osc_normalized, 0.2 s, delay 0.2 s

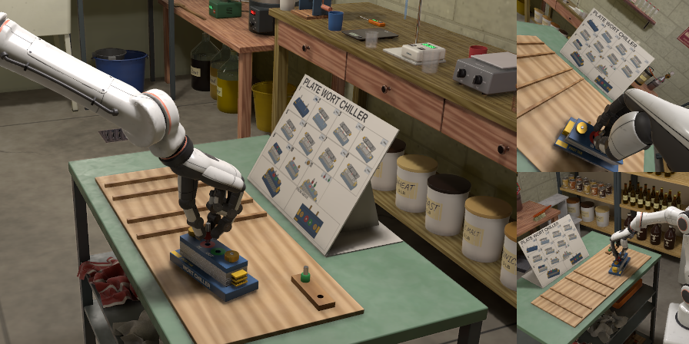R 525 -345 111, -1 2 -100, 98 -21 -1, 5, tips 21 52 176, 34 79 178, 8 78 177, -15 61 79, -31 60 72. Base. Camera -363 -1322 806, 66 63 -40, 70 -72 3

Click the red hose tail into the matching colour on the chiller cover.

[0.001, 0.005, -0.022, 0.000, 0.000, 0.000, 1.00, 0.000, 0.000, 0.000, 0.000, 0.000, 0.000, -0.001, 0.002, 0.009, 0.000, 0.000, 0.000, 0.000, 0.000, 0.000, 0.000, 0.000, 0.000]
